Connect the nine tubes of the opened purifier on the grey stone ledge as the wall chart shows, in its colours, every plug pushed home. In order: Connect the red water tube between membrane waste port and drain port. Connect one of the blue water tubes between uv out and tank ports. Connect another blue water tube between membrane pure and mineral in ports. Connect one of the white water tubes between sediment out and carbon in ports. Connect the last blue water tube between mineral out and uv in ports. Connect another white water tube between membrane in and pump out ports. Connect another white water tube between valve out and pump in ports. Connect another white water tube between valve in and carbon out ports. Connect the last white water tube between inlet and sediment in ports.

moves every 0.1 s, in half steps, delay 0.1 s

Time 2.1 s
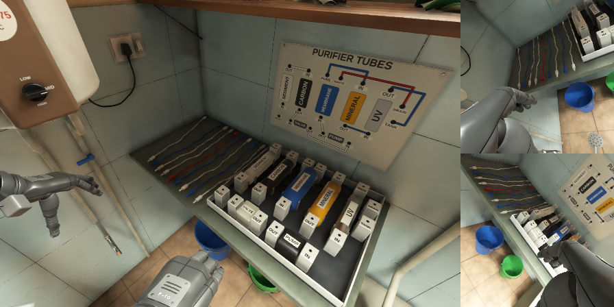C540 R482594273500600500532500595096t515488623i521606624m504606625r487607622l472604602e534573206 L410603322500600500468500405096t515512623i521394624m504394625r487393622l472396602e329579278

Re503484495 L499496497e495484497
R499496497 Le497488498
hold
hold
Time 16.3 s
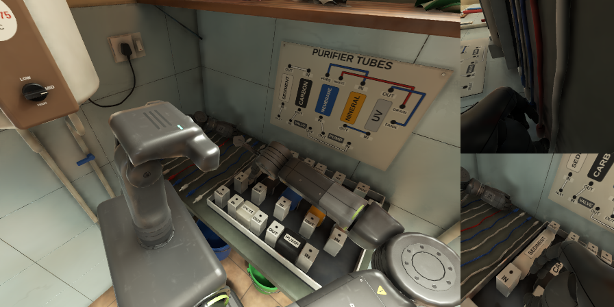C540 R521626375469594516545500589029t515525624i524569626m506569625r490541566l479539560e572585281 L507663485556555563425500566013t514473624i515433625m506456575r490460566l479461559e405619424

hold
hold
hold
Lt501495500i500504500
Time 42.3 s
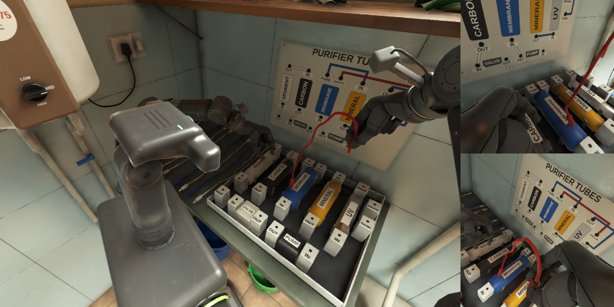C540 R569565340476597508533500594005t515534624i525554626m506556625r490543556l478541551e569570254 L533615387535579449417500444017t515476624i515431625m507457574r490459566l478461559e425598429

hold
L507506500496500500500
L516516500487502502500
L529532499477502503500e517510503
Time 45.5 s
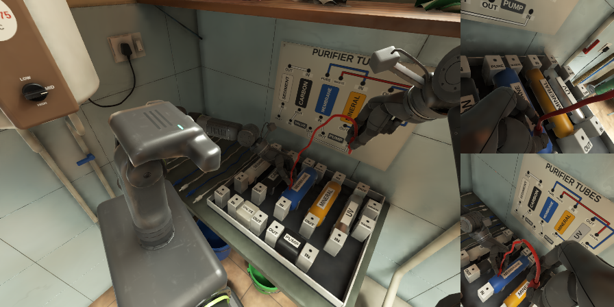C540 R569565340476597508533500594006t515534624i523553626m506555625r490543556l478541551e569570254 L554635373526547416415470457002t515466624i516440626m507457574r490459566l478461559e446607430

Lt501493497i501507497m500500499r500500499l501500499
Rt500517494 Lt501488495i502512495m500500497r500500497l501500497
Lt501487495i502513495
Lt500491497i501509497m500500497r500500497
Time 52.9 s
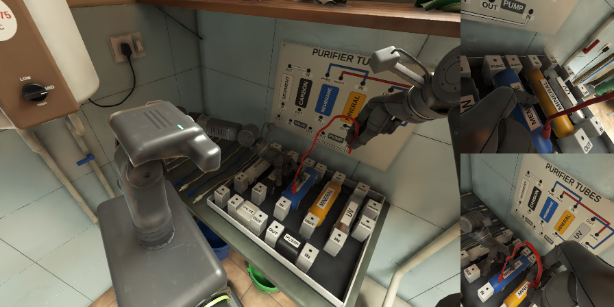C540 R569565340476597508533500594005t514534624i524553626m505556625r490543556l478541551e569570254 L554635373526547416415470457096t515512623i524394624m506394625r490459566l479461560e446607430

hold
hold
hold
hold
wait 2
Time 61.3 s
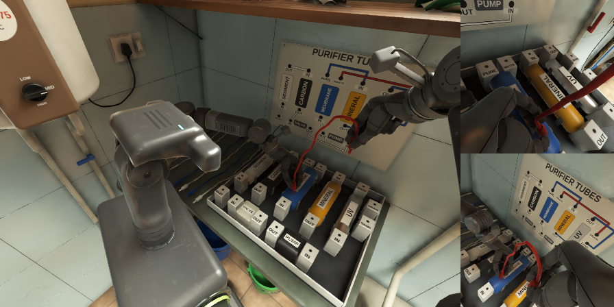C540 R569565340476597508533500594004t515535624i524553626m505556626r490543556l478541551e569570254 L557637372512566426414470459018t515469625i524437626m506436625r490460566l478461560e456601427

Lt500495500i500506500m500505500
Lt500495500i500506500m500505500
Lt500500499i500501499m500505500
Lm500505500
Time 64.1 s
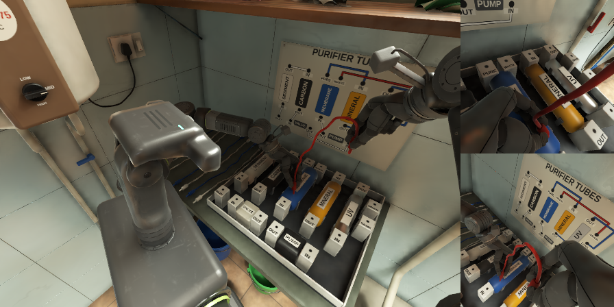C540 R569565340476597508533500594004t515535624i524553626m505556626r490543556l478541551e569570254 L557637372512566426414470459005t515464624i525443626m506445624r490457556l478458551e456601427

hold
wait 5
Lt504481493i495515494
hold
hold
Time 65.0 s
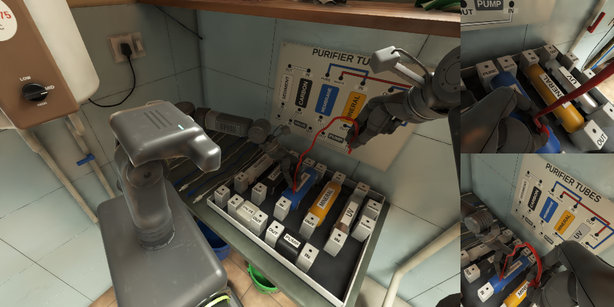C540 R569565340476597508533500594004t515535624i524553626m505556626r490543556l478541551e569570254 L557637372512566426414470459005t515464624i525443627m506445624r490457556l478458551e456601427

hold
hold
R503504499500502500500 L498484499503500499500
R510512503 L501466498
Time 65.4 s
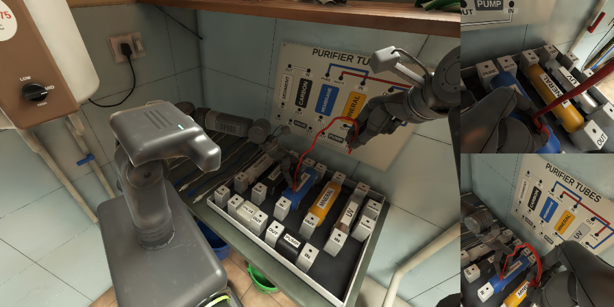C540 R569565340476597508533500594004t515535624i524553626m505556626r490543556l478541551e569570254 L557637372512566426414470459005t515464624i524443627m506445624r490457556l478458551e456601427

R521526508501506498500 L502434497508502498500
R531536511503508499500 L505410496511502497500i497515494m500505498e509450489
R539544512503512499500 L505388496514502497500e513436482
R546548513503512499500 L505380496515502498500e515434479
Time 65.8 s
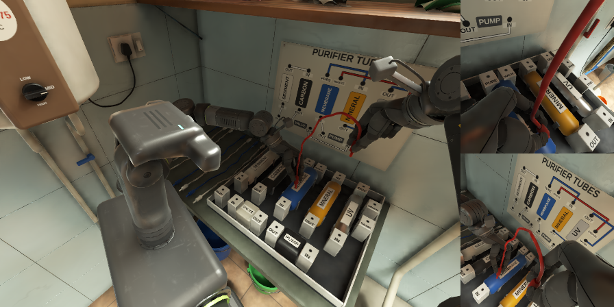C540 R572570341477597509536500593004t515535624i524553626m505556626r490543556l478541551e571573254 L557627372512569429414472458005t515464624i524443627m506445624r490457556l478458551e457596426

R547548514503512499500 L507374497515502498500e520436475
R549548515503512499500 L512374500515502498500e525438470
R549548515501514498500 L518376506514502497500e530438465
R549548515501514498500 L524378510514502497500i496516494
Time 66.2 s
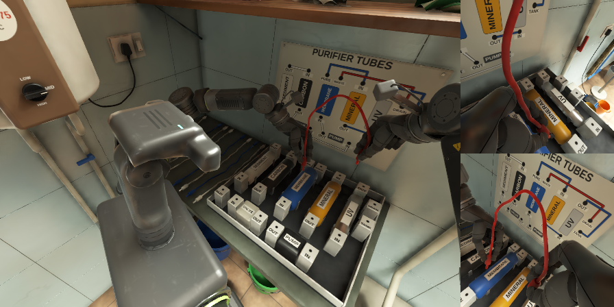C540 R582579344477597513543498590004t515535624i524553626m505556626r490543556l478541551e573578253 L559604372513576436413478456005t515464624i525443627m506445625r490457556l478458551e460584421

R551550516503514499500 L534382518515502498500
R549548515503512499500 L543390526515502498500
R550548514503512499500 L555408537515500498500
R549550515501512498500 L566430546515500495500
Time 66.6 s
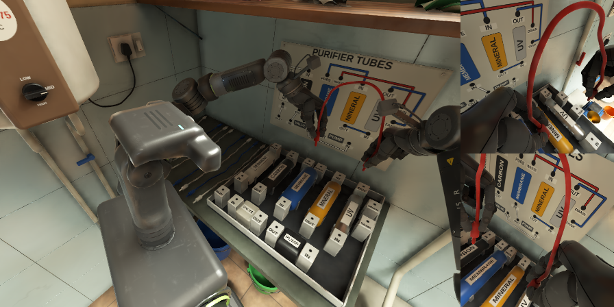C540 R592589348479596516551497586004t515535624i524553626m505556626r490543556l478541551e575583253 L565583376513581443412483456005t515464624i526444627m506445625r490457556l478458551e468573413

R547550514501514498500 L574466556515500495500
R547550514501514498500 L578498561516502496500e572500443
R546550513503512499500 L573536560515502498500e559516456
R546552513503512499500 L565564555516500496500
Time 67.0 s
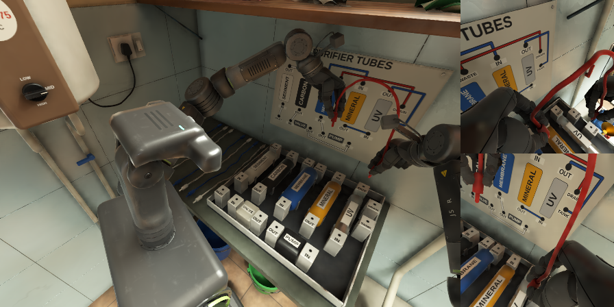C540 R602599351481596518558496581004t515535624i524553626m505556626r490543556l478541551e577587254 L579574386514586451411489455005t515464624i526444627m506445625r490457556l478458551e481570402

R544554512503512499500 L555588549515500495500
R541554513501514498500 L543600542515500495500
R539556512501514498500 L529610534515500495500
R536558510502514497500 L520614526516502496500i495516493e494546534
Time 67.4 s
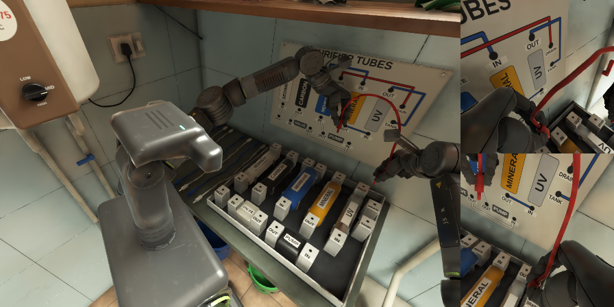C540 R611609353482596521564495577004t515535624i524553626m505556626r490543556l478541551e578592255 L591589395515590459411495456005t515464624i526444627m506445625r490457556l478458551e489577400

R533560508504512498500 L511618516516502496500
R528562503503512499500 L506618510514502497500
R523560500501512498500e504522498 L499612506514500497500
R517554499501512498500e504518498 L497600505511500497500
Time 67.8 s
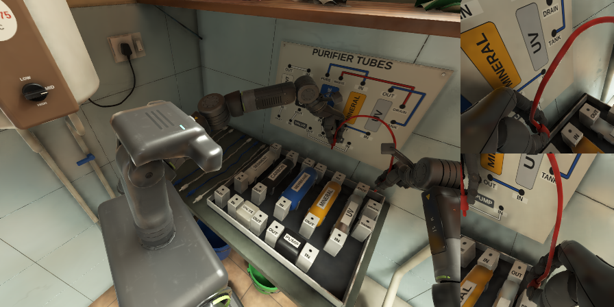C540 R618621355485596524570494571004t515535624i524553626m505556626r490543556l478541551e579598255 L594612399517593469410502457005t515464624i525444626m506445625r490457556l478458551e486585407

R510542499501508498500e502514497 L495576501509500496500
R505528499 L495550501505500499500
R501512498500502500500 L496522500
R498504499500502500500 L497508501
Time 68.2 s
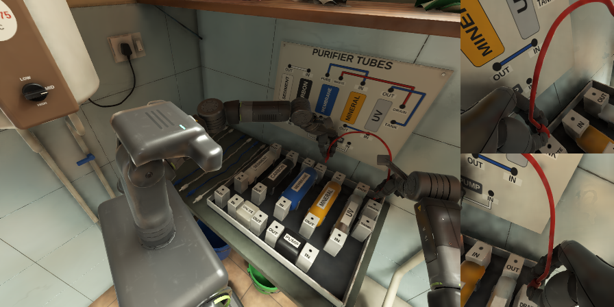C540 R621630355487596525574493567004t515535624i524553626m505556626r490543556l478541551e580601254 L594628400519595475410506457005t515464624i525444626m506445625r490457556l478458551e484592411

hold
hold
hold
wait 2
L497496501
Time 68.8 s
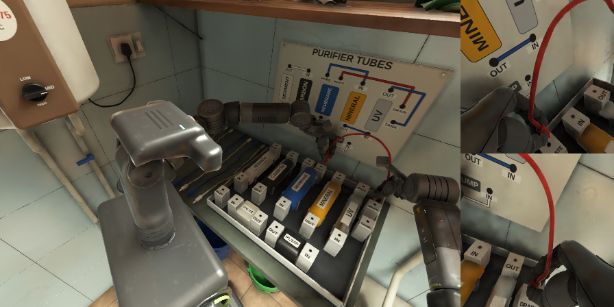C540 R621631355487596525575493566004t515535624i524553626m505556626r490543556l478541551e580601254 L594629400518595475410506457005t515464624i525444626m506445625r490457556l478458551e484592411

L496496502
hold
L496498500501500498500
Li495517492m500504498
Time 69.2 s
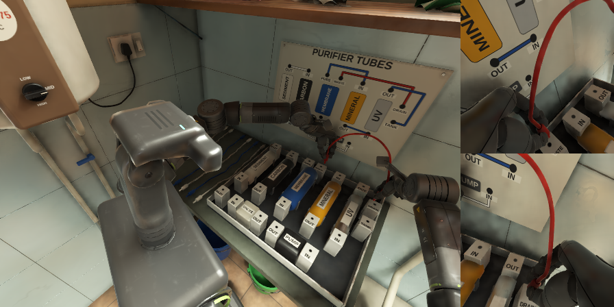C540 R621631355487596525575493566004t515535624i524553626m505556626r490543556l478541551e580601254 L594629401518595475410506457005t515464624i525444626m506445625r490457556l478458551e484592411

hold
hold
Li497517493
hold
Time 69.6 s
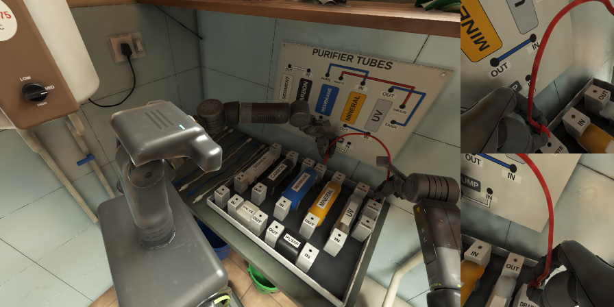C540 R621631355487596525575493566004t515535624i524553626m505556626r490543556l478541551e580601254 L594629401519595475410507457005t515464624i524443626m506445625r490457556l478458551e484592411

hold
hold
hold
hold
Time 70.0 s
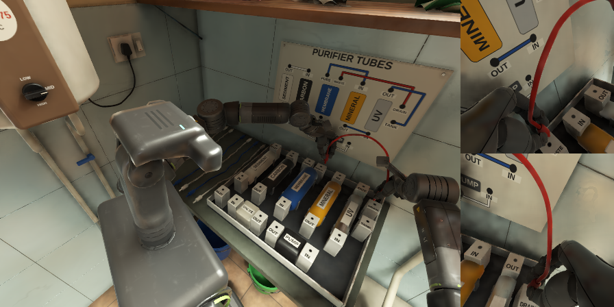C540 R621631355487596525575493566004t515535624i524553626m505556626r490543556l478541551e580601254 L594629401519595475410507457004t515464624i526445626m506445625r490457556l478458551e484592411

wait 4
R501502498496500495500 L496502500507500504500t506481493i494516493
R502506497493500489500 L494508499514500508500
R502510497491500488500 L493514496520500510500
R502512497494502490500 L491516495520500510500
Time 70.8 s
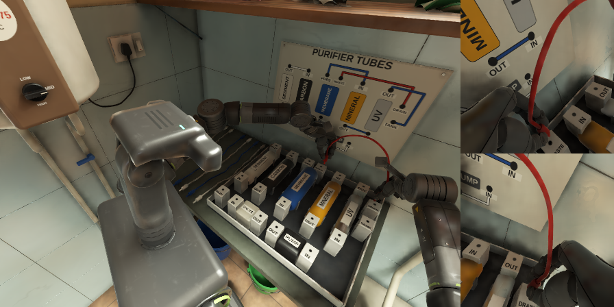C540 R622632354490597523574492566004t515535624i524553626m505556626r490543556l478541551e580600254 L594630401517596479410506457004t515464624i526444626m506445625r490457556l478458551e485591411

R501512498496502495500 L493516496
R498512499 L496512500505498503500
R497512501 L497514501502498501500
R497514501 L497514501
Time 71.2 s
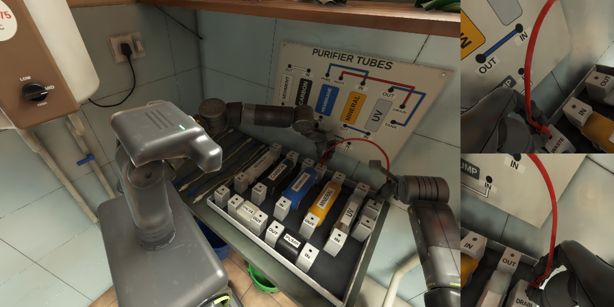C540 R623634354494598520575491566004t515535624i524553626m505556626r490543556l478541551e580601254 L593633401512598488410506457004t515464624i526444626m506445625r490457556l478458551e486590409

R497510501 L497514498
R497510501 L497510498
L497510501
hold
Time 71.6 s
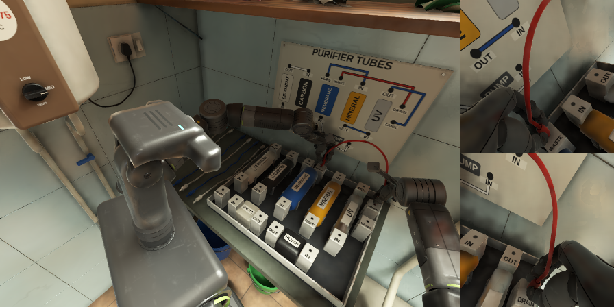C540 R623636354494598520575491566004t515535624i524553626m505556626r490543556l478541551e580601254 L593635400512599488410506457004t515464624i526444626m506445624r490457556l478458551e486591409

hold
hold
hold
hold
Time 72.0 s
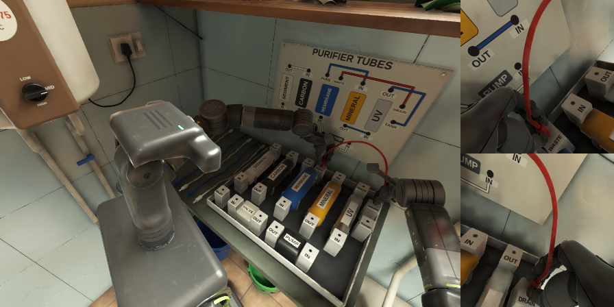C540 R623637354494598520575491566004t515535624i524553626m505556625r490543556l478541551e580602254 L593636401512599488410506457004t515464624i526444626m506445624r490457556l478458551e486591410

R497506501t502522492i497487495m500488494 L496504500t506477491i494518492m500505498
R497510501t503527489i496485494m500485493 L497510501t507472488i493521491m500507497
R498516499t503528488i496485493m500485492 L497516501t507471487i494521490m500508496
R498520499 L498520499i494522490
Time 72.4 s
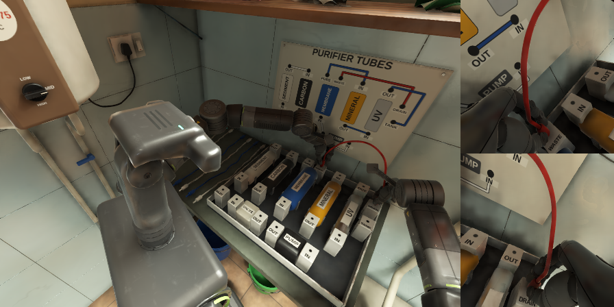C540 R623637354494598520575491566004t515535624i524552626m505556626r490543556l478541551e580602254 L593637401513599488410506457004t516464624i526444626m507445625r490457556l478458551e486592410

R498524499 L498524499e503506499
R497526501 L498528499e503504499
R498530503 L498532499
R498534503 L498534499t503472488i495522490m499506498
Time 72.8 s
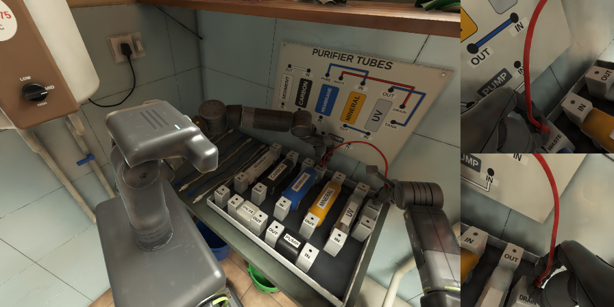C540 R622638353495598521575490566000t516537623i524548624m504556625r490543556l478541551e580603254 L593637401514598489410507457004t518464624i524443627m507446624r490457556l478458551e486591410

Lt500471487i496519492m499510495
L500528500
hold
L501526498
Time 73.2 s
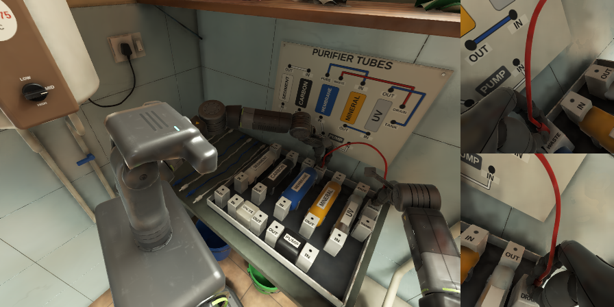C540 R622639353495598521575490566000t516538623i524547624m503557625r490543556l478541551e580603254 L592639401514598489410508457004t518463624i525442627m507446624r490457556l478458551e486592410

hold
R501520503 L501522498
R501512503 L501514498
R501504503 L501506498
R501498503 L501500498
R501496503t502521491i497493497m502486493r500499501 L499496497t500485495i498510497m499505498
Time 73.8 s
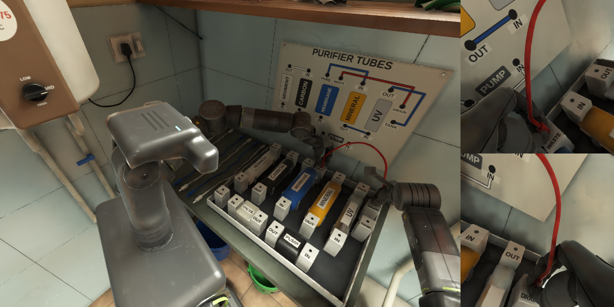C540 R622639353495598520575490566000t516538623i524547624m503557626r490543556l478541551e580603254 L592638401513598488410507457004t518463624i525442627m507446624r490457556l478458551e486592410

Rt501508497i499504500m502495497r500497503l500499501 Lt500499500i500500501m500500499
Rt500492500i501519502m502507499r500497508l501498505 L498498499t500501500i500499500m500499500
R498498503t499487501i502520501m501512499r500499506l501498508 Lt500501500i499498500m501498500
Rt499485501m501513500r500500504 Lt500501499i499498499m500497500
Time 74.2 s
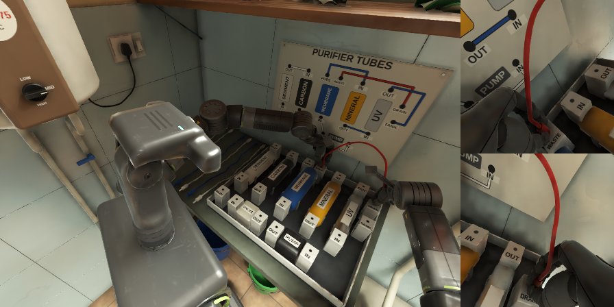C540 R622639353494598520575491566003t516537623i524552624m505559625r490541559l478540553e580603254 L593638401512599488410506457007t518465625i525441628m506446624r490457556l478458551e486592410

Ri499509500m501508501r500500502 Lt500502499i500497499m500496500
Rt500497500i498503500m501502500r500500502 Lt499508500i500492499m500489501r500502504l500501503
Rr500500502 Lt498513499i499489499m500486501
Ri500499500m500499500r500500502 Lt498509500m500489501r500502507l501502506
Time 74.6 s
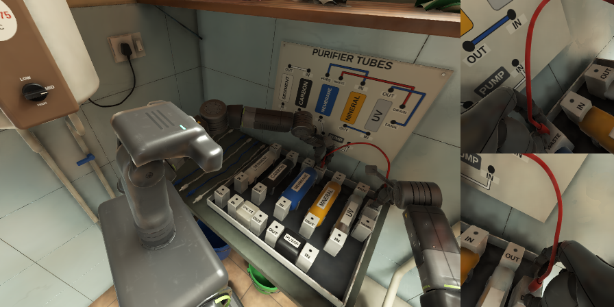C540 R623639354494598520575491566032t515523624i524570625m506571625r490540564l479539559e580603254 L593638401512599488410506457015t518469624i525438626m507441624r490457556l478459551e486591410

Lt498504500i499496500l500501504
Li500499500l500500503
Lr500500502l500500502
R500494496 L496494502r500500502
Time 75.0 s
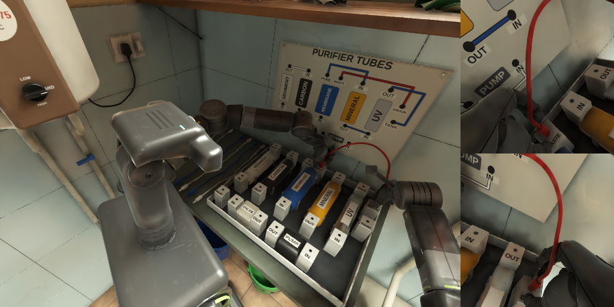C540 R623639354494598520575491566030t515524624i524569625m506570625r490540566l479539559e580603254 L593638401512599488410506457033t515477624i524429626m507430625r490459563l478460557e486591410

R505486491 L492486509r500500502
R514474480 L487476522r500500502l501500501
R523468469 L478470536500502500500l501500501
R521458461500498500500 L472464546503504499500
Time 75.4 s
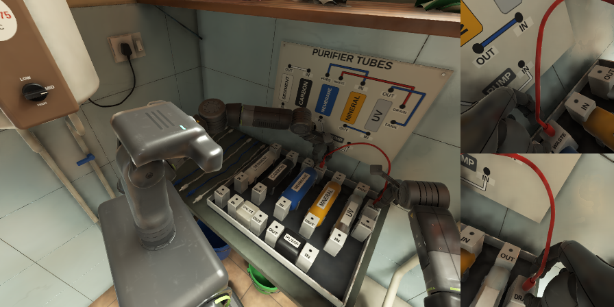C540 R625636351494598520575491566030t515524624i524569625m506570625r490540566l479539559e580602253 L591636403512599488410506457033t515477624i524429626m507430625r490459566l479461559e485591410

R511448462 L467456550507508500500
R485436470501496503500 L463450550513514498500e464484518
R455432482501494503500 L456450546520520498500e458478519
R428436496500492504500 L448456541523526497500
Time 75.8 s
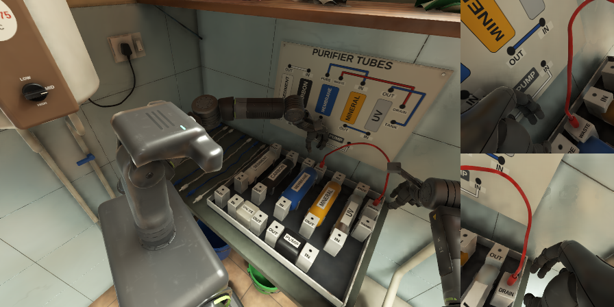C540 R625627345492598520574492567030t515524624i524569625m506570625r490540566l479539559e579600249 L586628413512599493407509463033t515477624i524429626m507430625r490459566l479461559e479589414

R408444510500490504500 L438464537525528497500
R399456521501490505500 L431476538525528497500
R394466530501490505500 L426486537527528498500
R394476532501492505500e496476511 L427492536526528499500
